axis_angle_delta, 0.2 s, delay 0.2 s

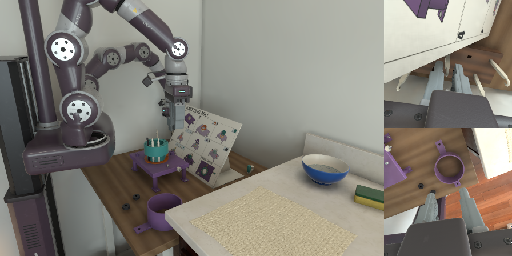R 330 -233 353, 0 0 -100, 1 -100 0, 36. L 499 360 127, 2 -5 -100, -97 -24 -1, 17. Base. Camera 84 -978 599, 35 88 -32, 93 -37 1

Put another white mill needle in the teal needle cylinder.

right position: 0.0 0.0 0.0
left position: 0.1 0.1 -2.4; rotation: 0.39 -0.90 0.18 0.1
base: 0.0 0.0 0.0
